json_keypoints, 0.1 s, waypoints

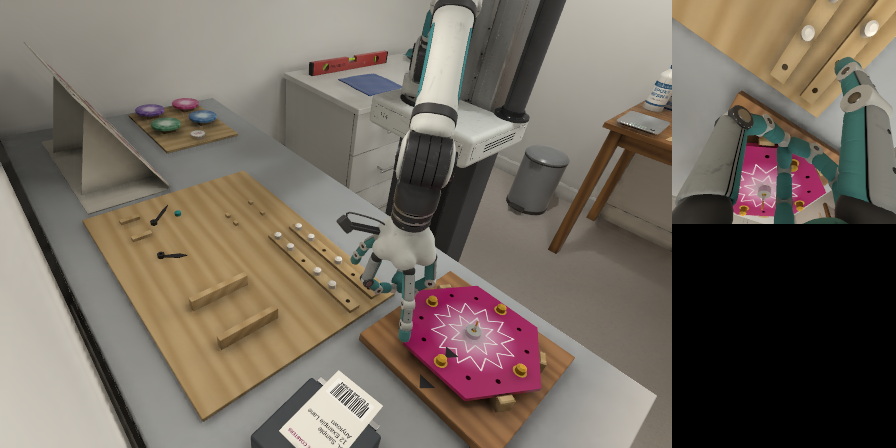R 546 355 873, 0 -1 -100, -95 31 0, 9, tips 0 -13 132, 90 -29 145, 8 10 132, -7 10 132, -90 -29 145. Base. Camera 975 635 1378, -56 -57 -60, -75 65 8
{"arm": {"points": [546.4, 356.1, 993.3, 560.5, 350.7, 873.4, 532.5, 359.8, 873.3], "thumb": [0.0, -12.9, 131.8], "index": [89.5, -29.3, 144.8], "middle": [7.9, 9.9, 131.9], "ring": [-7.1, 10.3, 132.2], "little": [-89.9, -29.0, 145.0]}, "base": [0.0, 0.0, 0.000]}

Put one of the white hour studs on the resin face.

{"arm": {"points": [548.4, 383.7, 997.8, 557.4, 381.3, 877.8, 537.9, 385.8, 877.9], "thumb": [0.0, -0.7, 122.2], "index": [89.2, -29.2, 145.0], "middle": [0.9, 1.4, 123.7], "ring": [-1.0, 1.4, 123.3], "little": [-89.3, -28.5, 145.5]}, "base": [-0.1, -0.3, 0.000]}
